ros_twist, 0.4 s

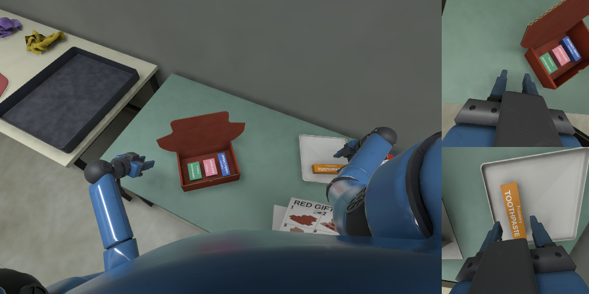R 362 -598 86, 5 18 -98, 97 -26 1, 62. L 504 201 161, 45 -41 -80, -63 -77 4, 35. Base. Head -12 61. Camera 96 -12 926, 47 -10 -88, -21 -98 0

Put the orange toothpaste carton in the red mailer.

right_twist: {linear: {x: 0.007, y: 0.014, z: -0.013}, angular: {x: -0.01, y: 0.03, z: 0.04}}
right_gripper: {position: 0.062}
left_twist: {linear: {x: 0.000, y: 0.000, z: 0.000}, angular: {x: 0.00, y: 0.00, z: 0.00}}
left_gripper: {position: 0.035}
cmd_vel: {linear: {x: 0.000, y: 0.000}, angular: {z: 0.000}}
head: {pan: 0.00, tilt: 0.00}
